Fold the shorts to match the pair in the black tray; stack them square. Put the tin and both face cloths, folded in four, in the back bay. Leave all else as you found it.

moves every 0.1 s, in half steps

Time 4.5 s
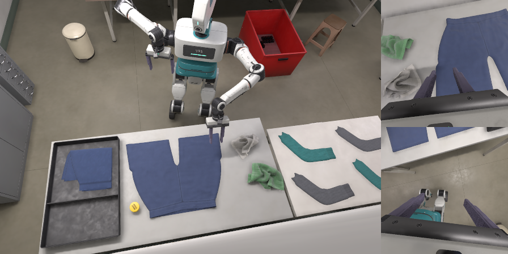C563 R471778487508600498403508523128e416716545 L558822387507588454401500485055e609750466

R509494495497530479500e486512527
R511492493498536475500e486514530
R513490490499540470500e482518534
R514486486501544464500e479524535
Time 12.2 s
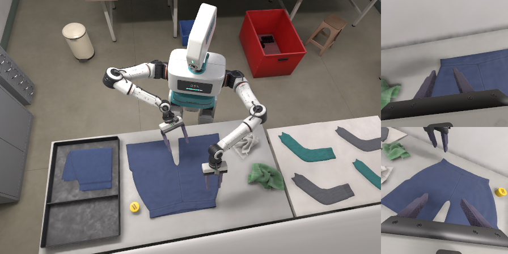C563 R502818378533576444415498448097e413736434 L550822318507588454401500485055e602750397

R569510552511482506500e554476469
R572512551511482506491
R570510550511482506500
R569512549511482506491
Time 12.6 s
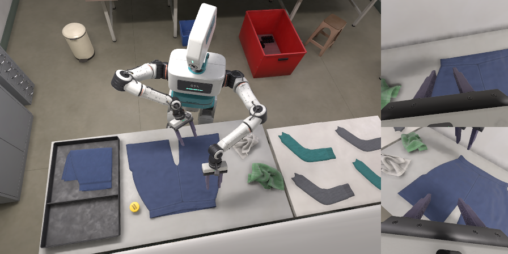C563 R518820389535582455423499437078e426731427 L550822318507588454401500485055e602750397

R569514549511482506500
R569514549511482506493e569488476
R568514546509484508500
R568518543508486509493
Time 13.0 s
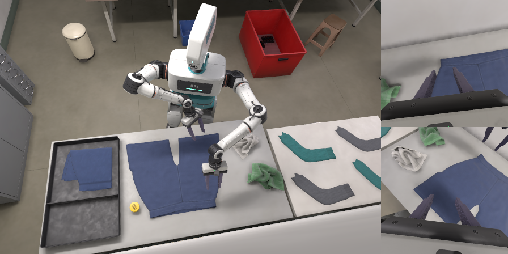C563 R533823399535587466431499427064e442728421 L550822318507588454401500485055e602750397

R568522543509488508500
R568522543509488508494
R565524541506488508500
R559524536506490508497e573510490
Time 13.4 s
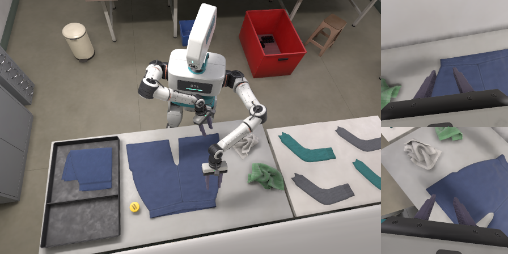C563 R548829408531591474438499422055e460730417 L550822318507588454401500485055e602750397

R545518527506492505500
R532512518505494504500
R515506510502496501500
hold
